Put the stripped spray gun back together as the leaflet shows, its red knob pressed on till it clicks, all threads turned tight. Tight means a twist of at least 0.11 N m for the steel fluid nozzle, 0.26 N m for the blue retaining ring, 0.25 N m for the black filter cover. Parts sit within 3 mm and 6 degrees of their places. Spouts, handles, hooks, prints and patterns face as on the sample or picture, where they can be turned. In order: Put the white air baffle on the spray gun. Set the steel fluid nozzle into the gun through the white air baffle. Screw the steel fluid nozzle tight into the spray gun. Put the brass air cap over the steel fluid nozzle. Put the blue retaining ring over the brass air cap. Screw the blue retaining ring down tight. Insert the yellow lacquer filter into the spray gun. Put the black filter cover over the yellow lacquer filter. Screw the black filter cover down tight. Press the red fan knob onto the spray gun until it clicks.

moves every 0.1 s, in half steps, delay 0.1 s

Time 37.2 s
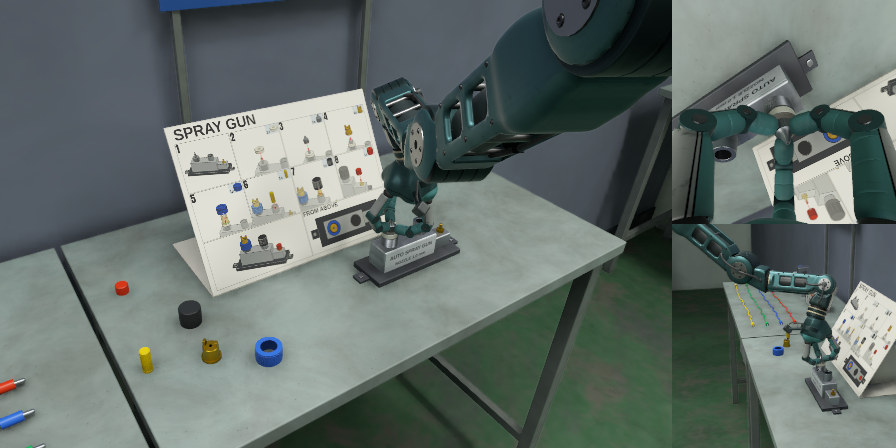C533 R532642467480597512416476548013t500485636i513507636m488507636e539570404

R498498500500606502500
R498498502500606502500
R498500502500606500500
R498500502500606500500
R498500502502608502500
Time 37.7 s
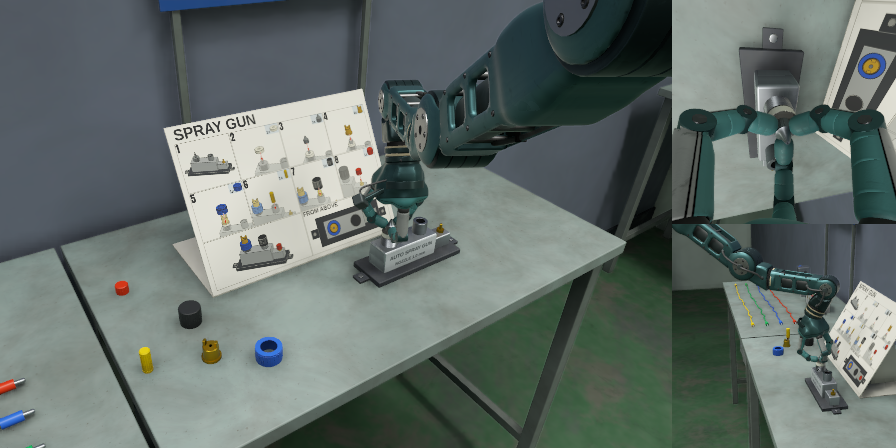C533 R532642467499597524492476597013t500485636i513507636m488507636e541567407

R498500502502606502500
R498498502500606500500
R498498502500606500500i490493491m510493493
R500500502502608500500i490493492m509493493
R500500502502608500500i490493492m509493493
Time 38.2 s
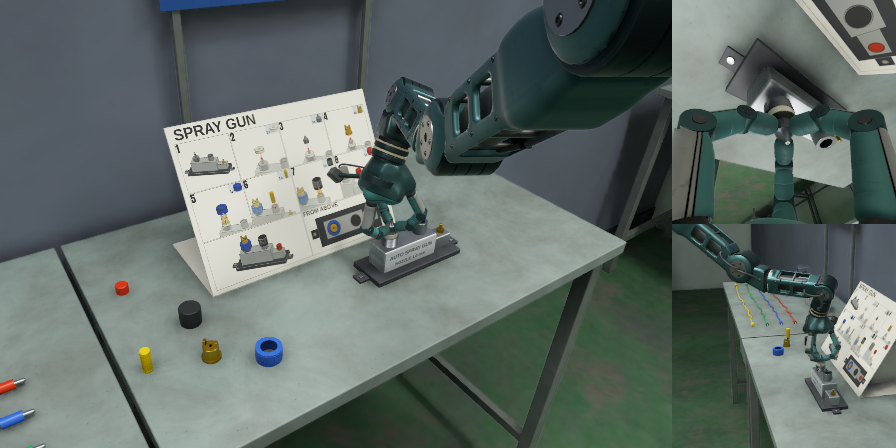C533 R533642466519597514575476561013t500485636i512507636m487507636e543570405

R500500502502606500500i490493492m510493493
R500500502502606500500i490492492m509493493
R500500502502606500500i490492492m509493493
R500500502502606500500i490492492m509493493
R502498502500606500500i490492492m509493493
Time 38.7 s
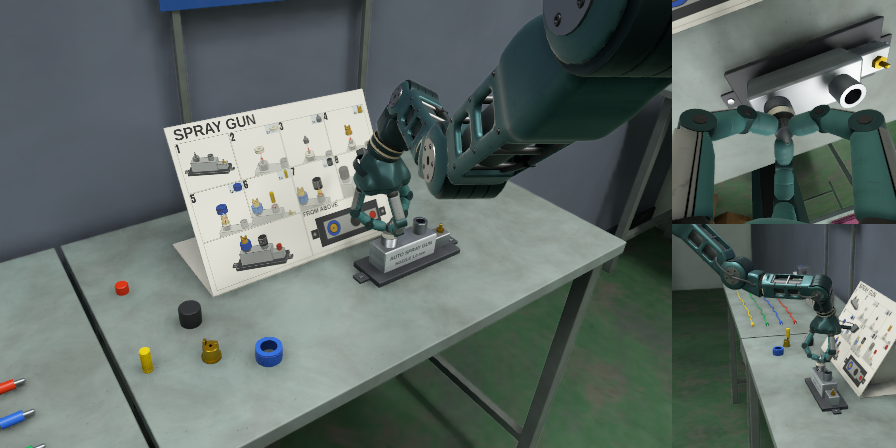C533 R533643466523597493593476472013t500485636i513507636m487507636e543575400

R502498500500608500500t500508494i490492492m509493493
R500500500500608500500i490492492m509493493
R500500500502584500500i490492492m509493493
R500498500500542500500i490492492m509493493
Ri490492492m509493493
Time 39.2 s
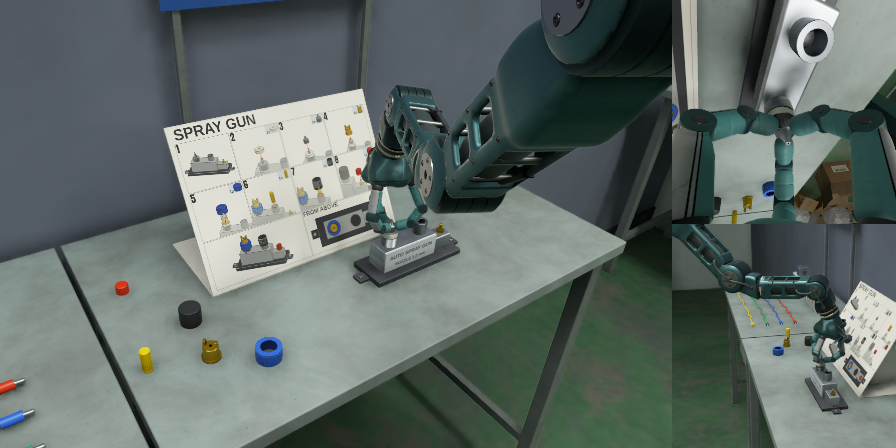C533 R532643466508597478535477409013t500485636i513507636m487507636e543578397

R500498500500500498500i490492492m509493493
Ri490492492m509493493
Ri490492492m509493493
R500498500498498500500t500504497i495496496m505496497
R500498500498496500500t500501500i499500500m501500500
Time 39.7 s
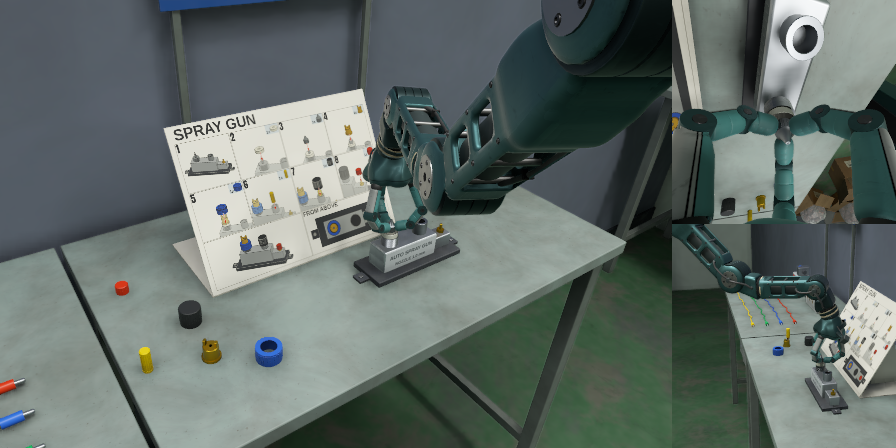C533 R532643466507597478530477408013t500485636i513507636m487507636e543578397

R500498500500492500500t500499500i501500500m499500500
R500500500500490500500t500498500i501501500m499501500
R500500498500468500500t500497500i501501499m499501499
R500500498500430500500t500497500i502501499m498501499
R500502500500402500500t500497499i503502499m497502499
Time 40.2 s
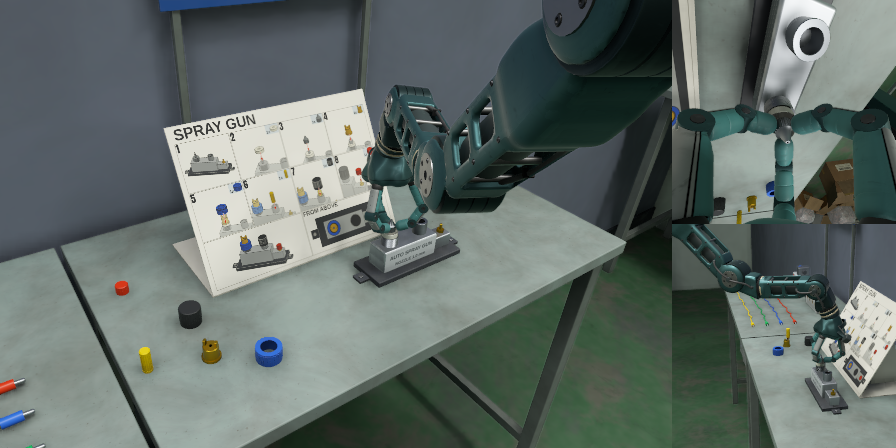C533 R532642466510597479541476412017t500483636i515508637m485508637e543578397

R500500500498394500500t500498500
R500500500500392500500i502501500m498501500
R500500500500392500500
R500500500500392500500m499500501
R500500500500392500500i500500501
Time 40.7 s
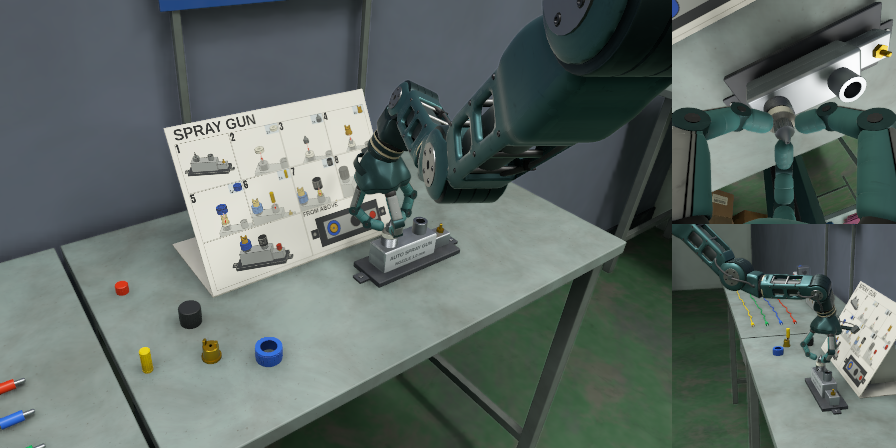C533 R533643466524597495595476481024t500480636i518510636m482510636e543575400

R500500502500392500500
R502500500500394500500
R500498500500394500500
R500500500498392500500
R498498500498392500500
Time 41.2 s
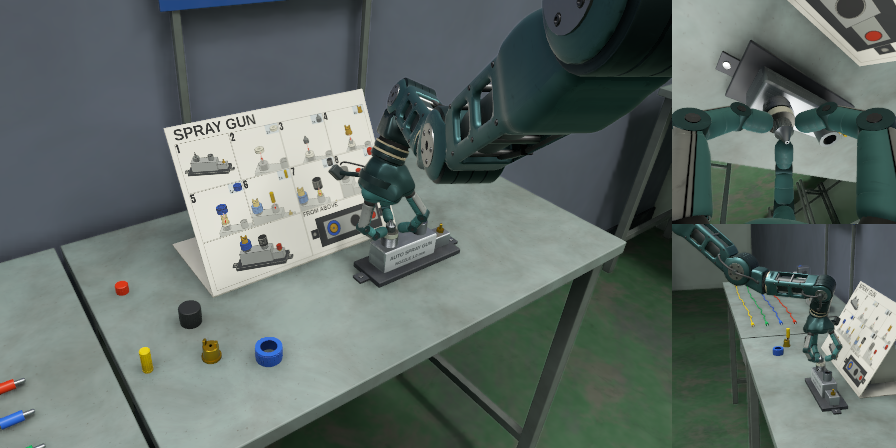C533 R533643467517597517569476568024t500480636i518510637m482510637e543571404

R498498500500392500500
R500500500500392500500
R500500500500394498500
R498500500500394500500
R498500500500392500500
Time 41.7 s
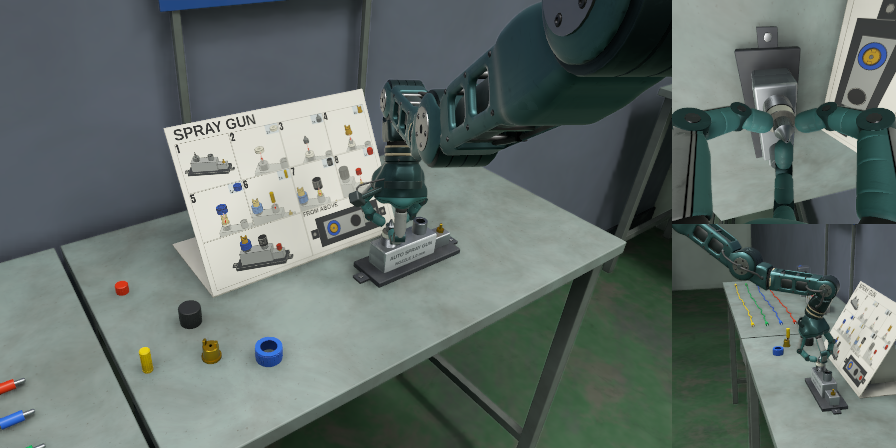C533 R532642467496597524482476595024t500480636i518510637m482510637e541567407

R500500498500392500500
R498500498500392498500
R498500500500392500500
R498500500500392500500
R500500498500392500500
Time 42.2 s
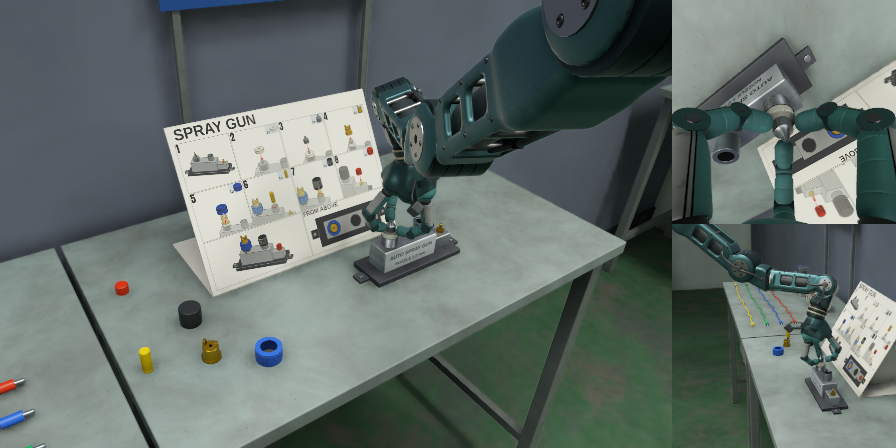C533 R532642467478597509411476538024t500480636i518510637m482510637e539570404

R500500498500394500500
R500500498500394500500
R500500500502392500500
R500500500502392500500
R500500500500394500500
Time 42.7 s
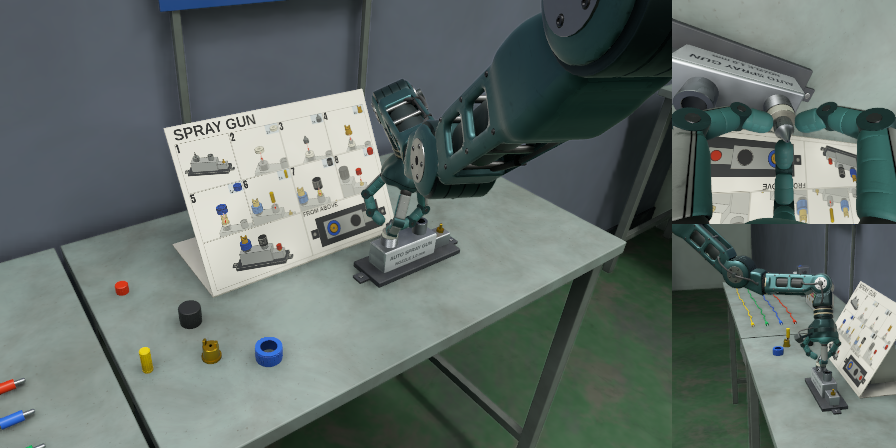C533 R532642466480597487419476447024t500480636i518510637m482510637e540575400

R500500498500394500500
R500500498500392500500
R502500500502416500500
R502500502502458500500
R502500500500488500500
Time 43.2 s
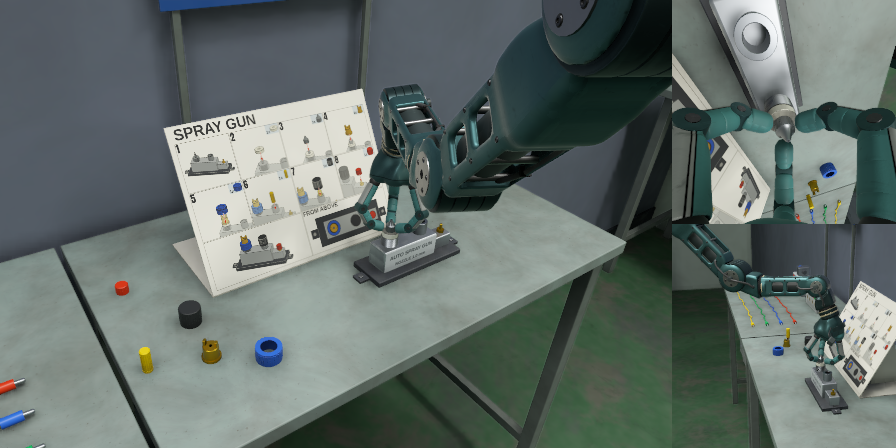C533 R532642466498597476492476403024t500480636i518510637m482510637e542577397

hold
hold
R500500500500504500500t500505500i495497500m504497500
R500500500500506500500
R500500500500514500500t500505500i495497500m505497500
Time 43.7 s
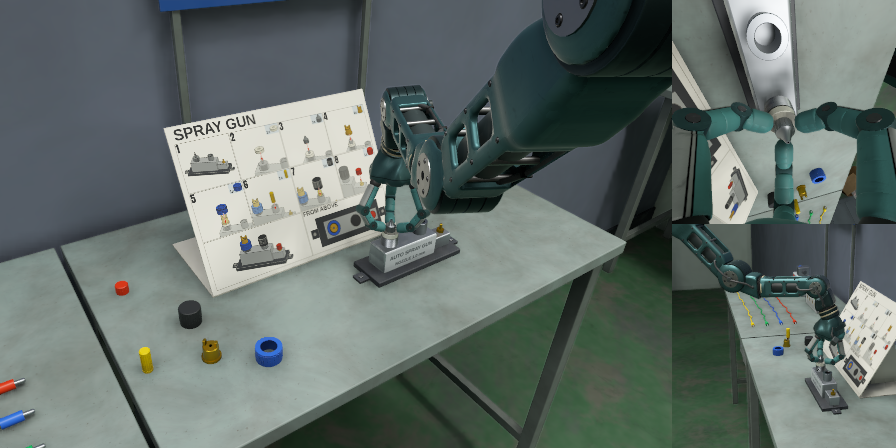C533 R532642466499597476496476403022t500481636i517510637m483510637e542578397

R500500498500528500500t500504500i499500499m505497500
R500500498500560500500t500504500m500500499
R500502498500588500500t500501498i496497497m503498497
R500502498500602500500t500504496i490494494m508495494
R500500498500606500500t500507494i487492491m512493491
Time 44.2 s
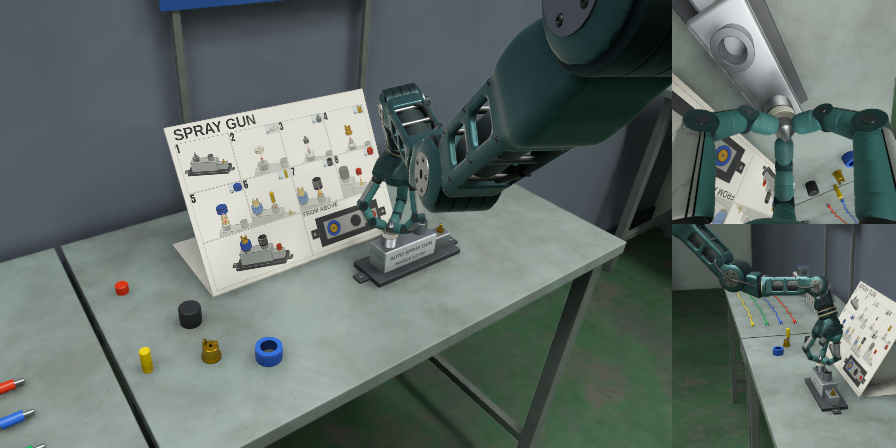C533 R532642466490597479458476412015t500485637i514508637m486508637e541577398

R500500498500608500500t500508494
R500500500500606500500
R500500500498606500500t500509494
R498500500498608500500
R498500500500606500500
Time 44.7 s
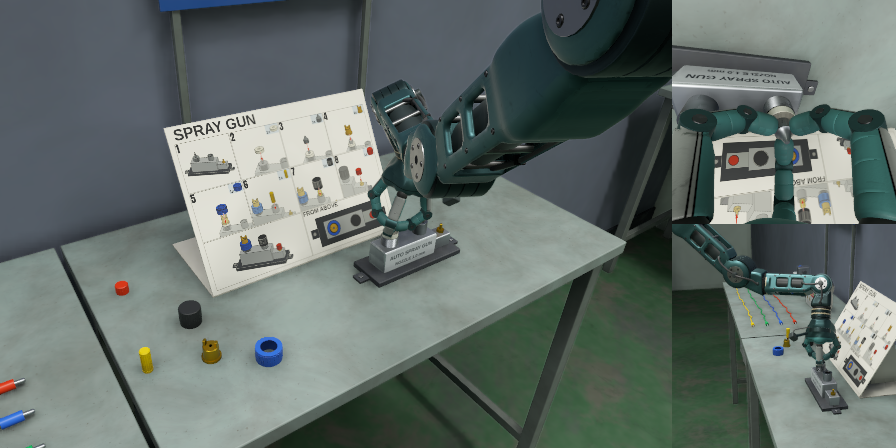C533 R532643466476597497404476485013t500485636i513507636m487507636e540573401

R498500500500606500500
R498500500500606500500
R498500500500606502500
R498500500500606502500
R498500500500606502500
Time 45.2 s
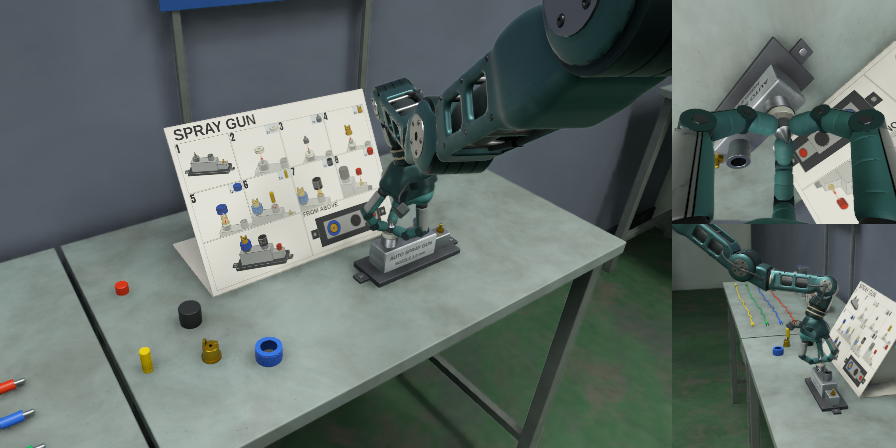C533 R532643467484597518433476571013t500485636i513507636m487507636e540569405

R498500500500606500500
R498500500500606500500
R498500502500606500500
R498500502500608502500
R498500502502608502500i489493493m510493493
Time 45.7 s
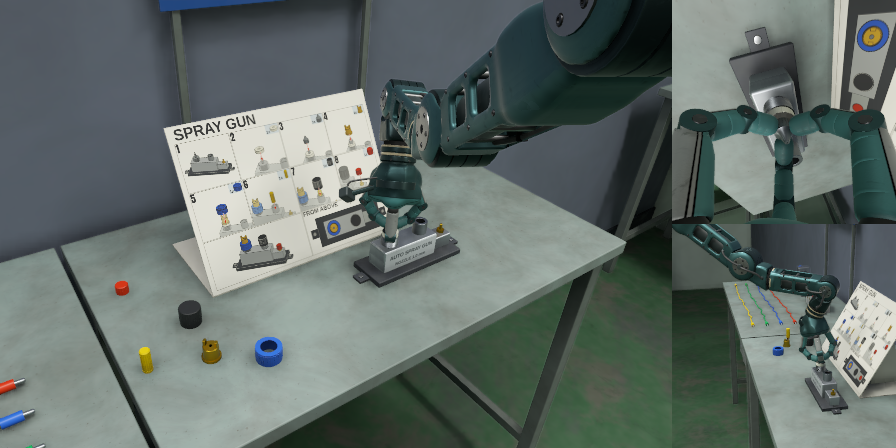C533 R532643467506597523520476595013t500485636i513507636m487507636e541567407

R498500502502606500500
R498500502500606500500t500509493i489492492m510493493
R498500502500606500500i489492492m510493493
R500500502502606500500i489492492m510493493
R500500502502608500500i489492492m510493493
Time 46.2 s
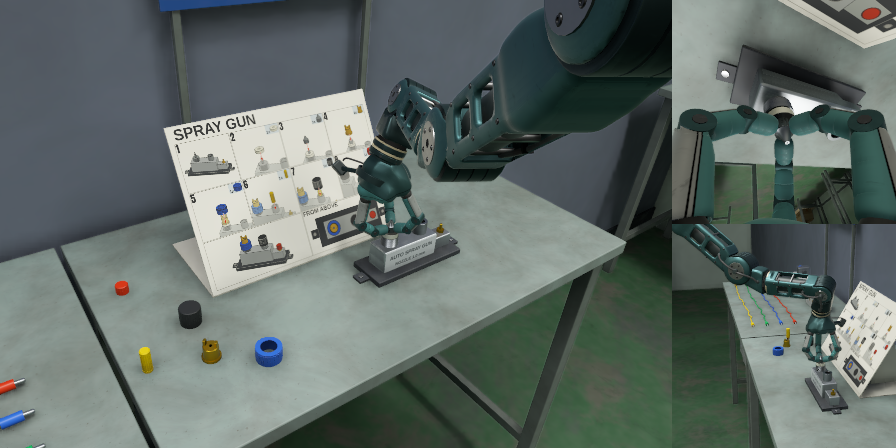C533 R533643466522597508590476537013t500485636i513507636m487507636e543571404

R500500502502608500500i490492492m510493492
R500500502502606500500i490492492m510493492
R500500500500606500500i490492492m510493493
R500500500500606500500i490492492m510493493
R500500500500606498500i490492492m510493493
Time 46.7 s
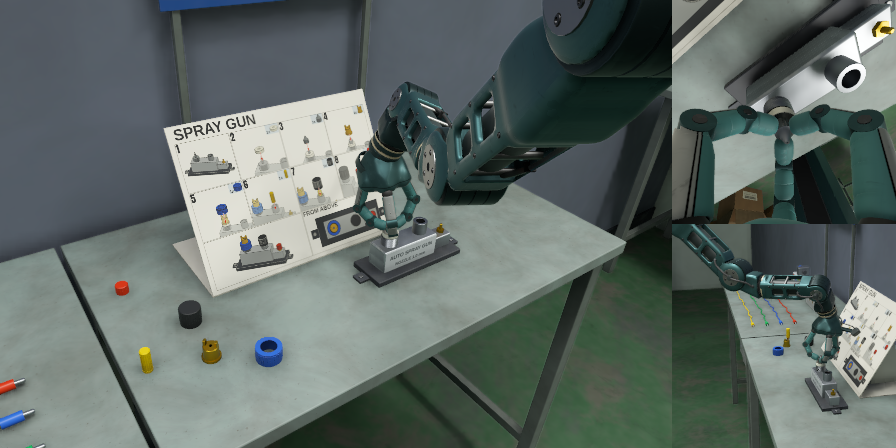C533 R533643466520597487581476447013t500485636i513507636m487507636e543576399

R500500500500598498500i490492492m510493493
R500500500500564500500i490492492m510493493
Ri490492492m510493493
R498500500500504500500i490492492m510493493
Ri490492492m510493493
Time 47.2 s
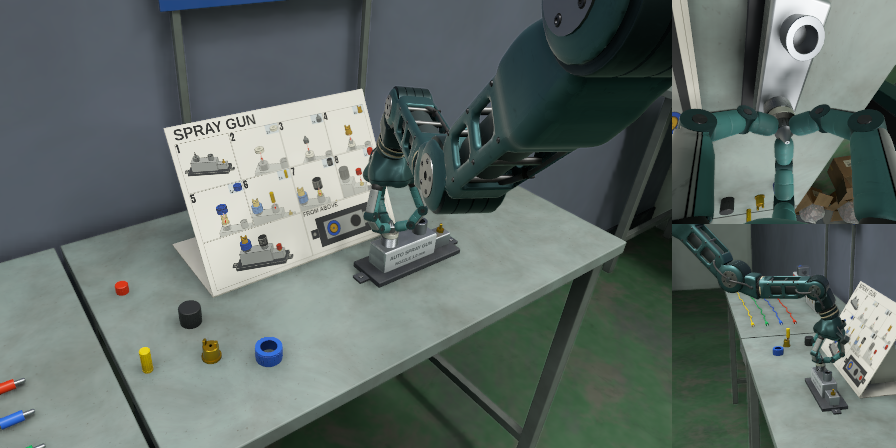C533 R532643466507597478531476408013t500485636i513507636m487507636e543578397

Ri490492492m510492493
Rt500507495i492493494m507494495
R500500500500498498500t500502498i497498498m503498498
R500498500500494498500t500499500i501500500m499500500
R500500500500490500500
R500500500498482500500t500498500i501501500m499501500
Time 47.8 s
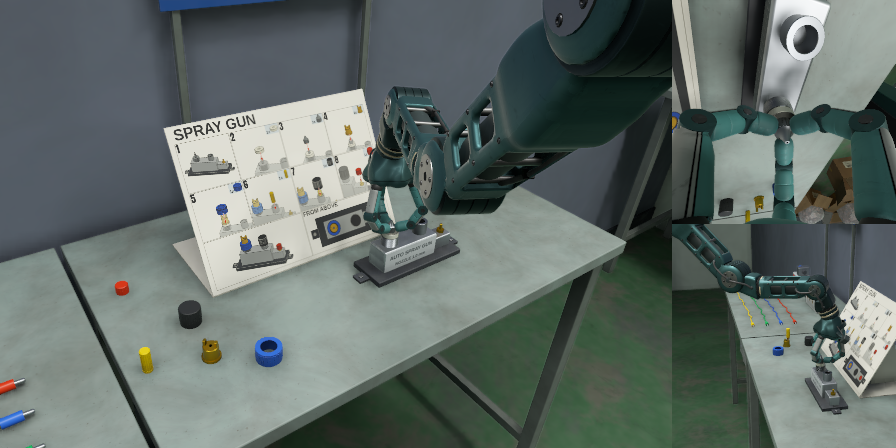C533 R532643466508597478532477408015t500485636i514508637m486508636e542578397

R500500500498448500500t500497500i501501499m498501499
R500500500500410500500t500495500i503502499m496502499
R500502500500392500500t500497500m497502500
R500500500500388500500
R500498500500388500500
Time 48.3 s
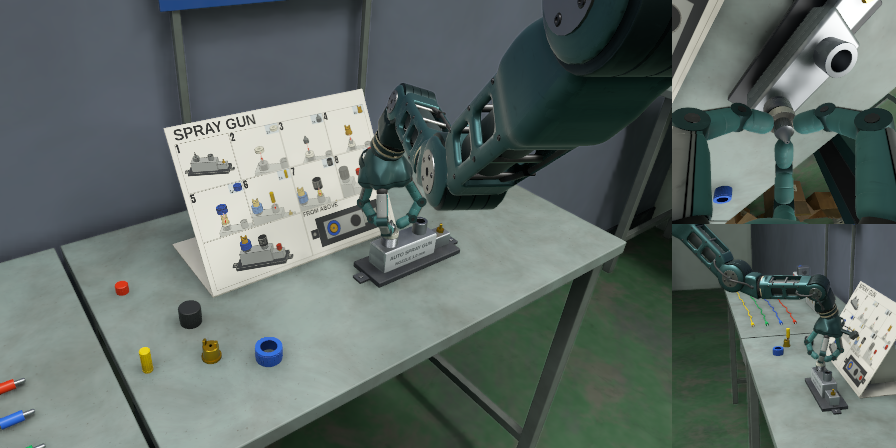C533 R533643466519597485576476440023t500480636i517510636m483510636e543577399

R500500500500388500500
R500500500500388500500
R500500502498386500500
R500500500498388500500
R500500500500388500500
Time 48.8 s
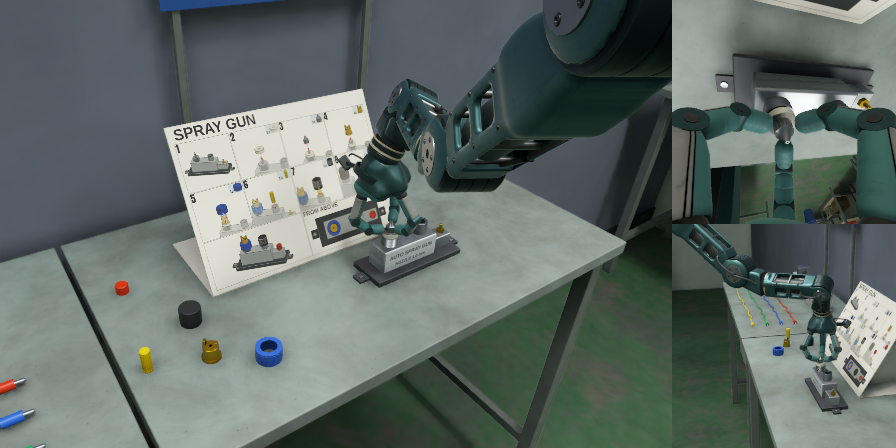C533 R533643466523597509591476534024t500480636i518510636m482510636e543572403

R500500500500388500500
R500498500500388500500t500500501
R500500500498388500500
R498500500498388500500
R498500500500386500500
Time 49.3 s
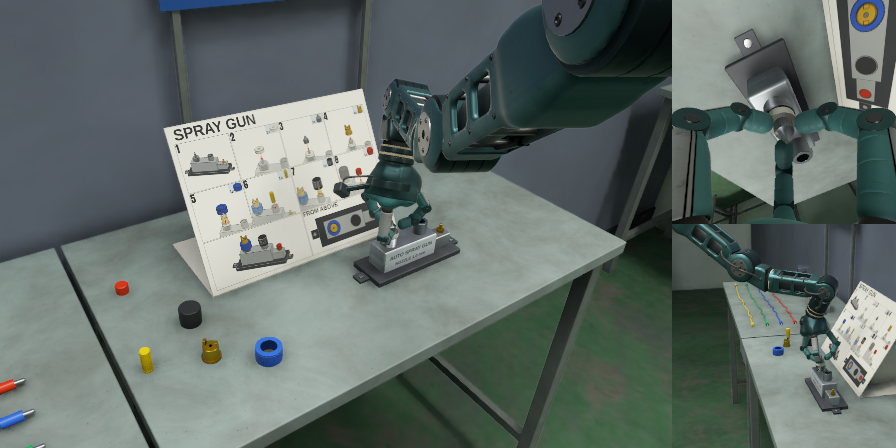C533 R533643467505597524519476595024t500480636i518510636m482510636e542568406

R498500500500386500500
R500500500500388500500t500499500
R500500500500388500500
R498500498500388498500
R498500500500388498500
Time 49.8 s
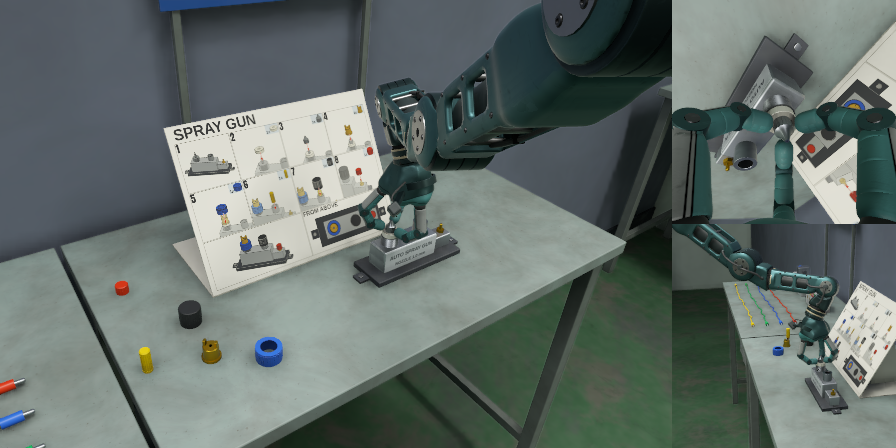C533 R532643467482597516429476566024t500479636i518510636m482510636e540568406

R498500500500388500500
R500500498500386500500
R500500498502388500500
R500502498502396500500
R500500500500434500500
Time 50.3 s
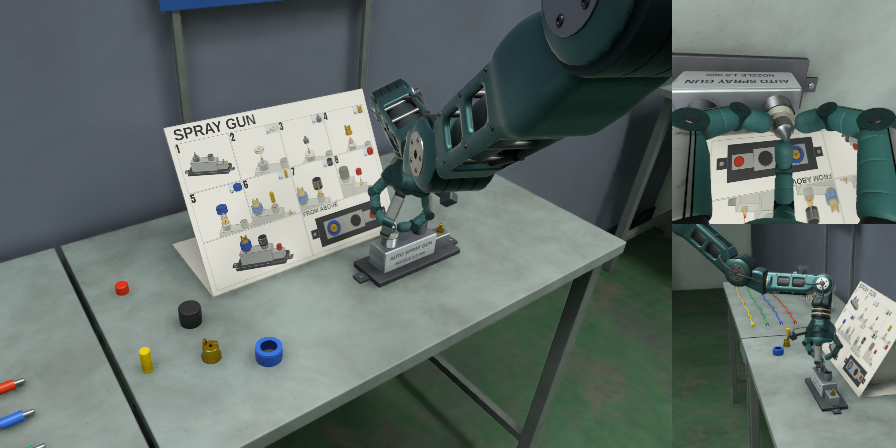C533 R532643466477597493407476473024t500479636i518510636m482510636e540573401

R500500500500474500500
R500500500
hold
hold
R500500498500502500500t500503500i498499500m502499500
